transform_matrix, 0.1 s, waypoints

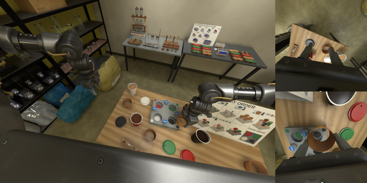R 398 -268 159, -1 -1 -100, -99 -10 1, 84. L 450 330 311, 0 0 -100, 100 -3 0, 55. Base. Camera 124 12 777, 60 9 -80, 15 -99 0
right matrix: 0.105 -0.994 -0.007 0.398 -0.994 -0.105 -0.005 -0.268 0.005 0.007 -1.000 0.159; gripper: 0.084
left matrix: 0.028 1.000 0.004 0.450 1.000 -0.028 0.001 0.330 0.001 0.004 -1.000 0.311; gripper: 0.055
base: 0.000 0.000 0.000

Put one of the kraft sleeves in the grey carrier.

right matrix: 0.111 -0.994 0.000 0.415 -0.994 -0.111 -0.002 -0.244 0.002 0.001 -1.000 0.147; gripper: 0.081
left matrix: 0.014 1.000 0.000 0.450 1.000 -0.014 0.002 0.330 0.002 0.000 -1.000 0.310
base: 0.001 0.000 0.001
